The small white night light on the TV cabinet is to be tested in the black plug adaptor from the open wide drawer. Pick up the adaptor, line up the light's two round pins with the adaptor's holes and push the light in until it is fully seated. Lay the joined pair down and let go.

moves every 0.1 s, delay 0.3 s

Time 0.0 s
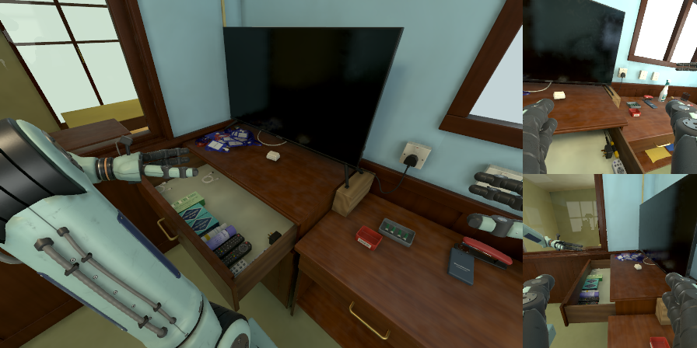C535 R603565322429515568570513570152t500408677i515590678m485590678e598532209 L444581381591515540542476413152t500592677i515409678m485409678e434531295

hold
Rt500504500i500497500m500497500 L501501500500501501500t500496500i500504500m500504500
Rt500507500i500493500m500493500 L502503499501502502500t500493500i500508500m500508500
Rt500510500i500490500m500490500 L505507499503503504500t500490500i500510500m500510500
Rt500510500i500490500m500490500 L507511498504505506500t500490500i500510500m500510500
Rt500509500i500490500m500490500 L510516498505508508500t500491500i500510500m500510500
Rt500507499i500490499m500490499 L513520497507510510500t500493500i500510500m500510500
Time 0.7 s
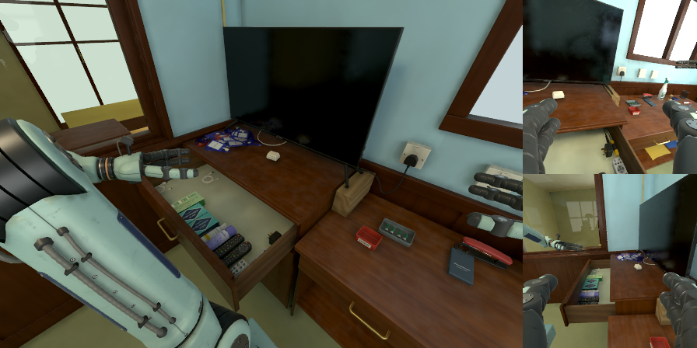C535 R603565322429515568570513570141t500417677i515581679m485581679e598532209 L445584380591518537540480411141t500583677i515419678m485419678e434532295

Rt500506499i500490499m500490499 L515523497508511512500t500494500i500510500m500510500
Rt500506500i500490500m500490500 L515524496508511513500t500494500i500511500m500511500
Rt500507500i500495500m500495500 L515524496508511513500t500493500i500511500m500511500
Rt500508500i500495500m500495500 L516524497508511513500t500493500i500511500m500511500
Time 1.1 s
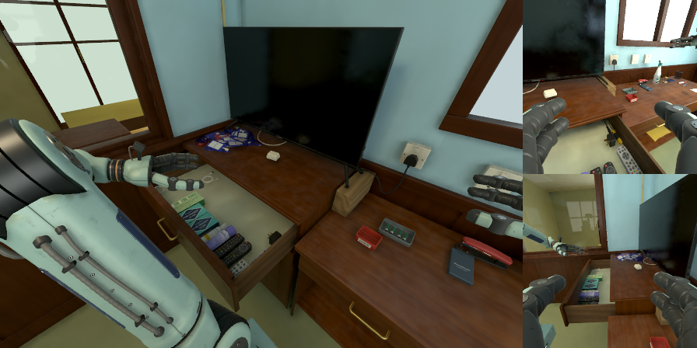C535 R603565322429515568570513570121t500426677i515569678m485569678e598532209 L450591379592526527530493405122t500574677i515430678m485430678e433532297

Rt500508500i500496500m500496500 L516524496508512513500t500492500i500511500m500511500
Rt500500501i500496500m500496500 L516524496509512513500t500492500i500511500m500511500
Rt500508501i500489500m500489500 L515524496509511513500t500491500i500511500m500511500
Rt500499500i500499500m500499500 L515524496508511513500t500491500i500511500m500511500
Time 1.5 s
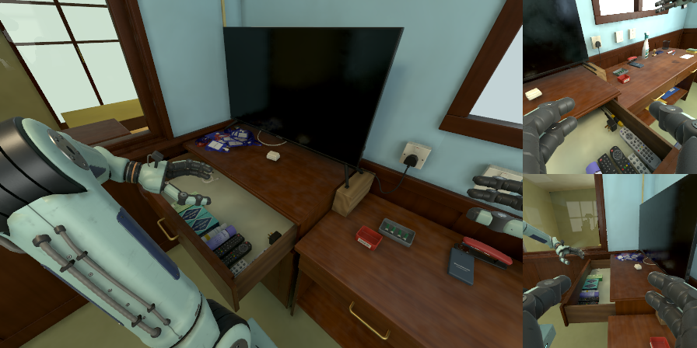C535 R603565322429515568570513570105t500435677i515563678m485563678e598532209 L456602377590541516513509401100t500566677i515443678m485443678e434532298

Rt500502499 L516524496508511514500t500491500i500505500m500505500
L517524496508511514500t500491500i500505500m500505500
L516523496509511513500t500491500
L516524496509512513500t500500499i500501500m500501500
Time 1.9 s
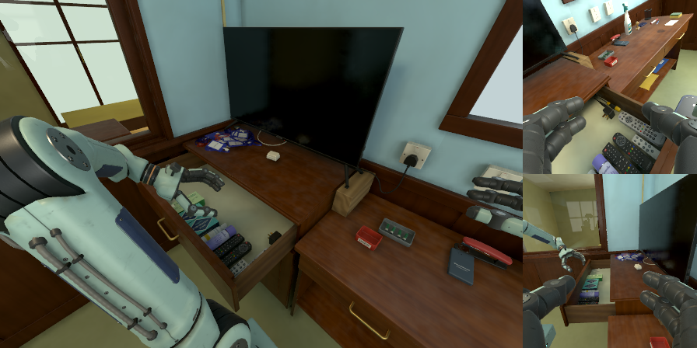C535 R603565322429515568570513570100t500437677i515559678m485559678e598532209 L464614375581558507491524403076t500554677i515455678m485455678e434532297

L516524496508512513500t500494499i500506499m500506499
L516524495508511513500t500498500i500501500m500501500
L516524495509511513500t500495500
L517525496509511513500i500498500m500498500
